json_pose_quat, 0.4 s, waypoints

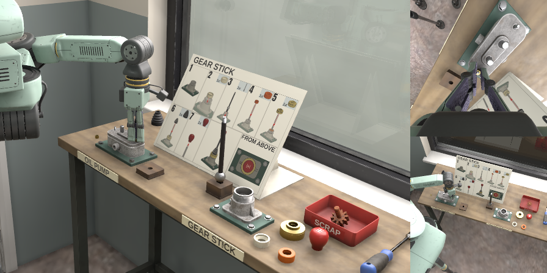R 575 52 73, 0 0 -100, 68 73 0, 6. Base. Camera -100 -1219 700, 53 75 -40, 82 -56 5
{"arm": {"position": [0.575, 0.052, 0.073], "rotation": [0.000, -0.368, -0.930, 0.000], "gripper": 0.006}, "base": [0.000, 0.000, 0.000]}

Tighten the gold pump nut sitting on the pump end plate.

{"arm": {"position": [0.574, 0.050, 0.073], "rotation": [-0.001, -0.622, -0.783, 0.000], "gripper": 0.021}}
